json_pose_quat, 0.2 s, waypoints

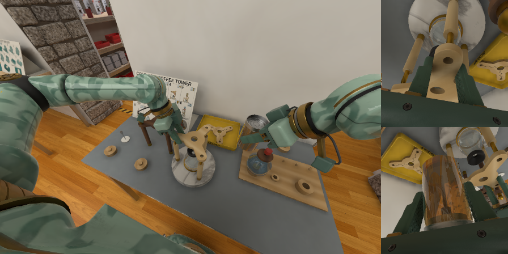R 443 -47 1067, 30 49 -82, -85 52 0, 56. L 426 185 969, 6 -37 -93, 99 17 -1, 33. Base. Head 22 46. Camera 151 30 1349, 64 26 -72, 37 -93 0
{"right": {"position": [0.443, -0.047, 1.067], "rotation": [0.265, -0.466, 0.831, 0.149], "gripper": 0.056}, "left": {"position": [0.426, 0.185, 0.969], "rotation": [0.143, 0.633, 0.751, -0.124], "gripper": 0.033}, "base": [0.000, 0.000, 0.000], "head": [0.384, 0.804]}

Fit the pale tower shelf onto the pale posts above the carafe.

{"right": {"position": [0.443, -0.046, 1.068], "gripper": 0.044}, "left": {"position": [0.426, 0.185, 0.962], "gripper": 0.020}}
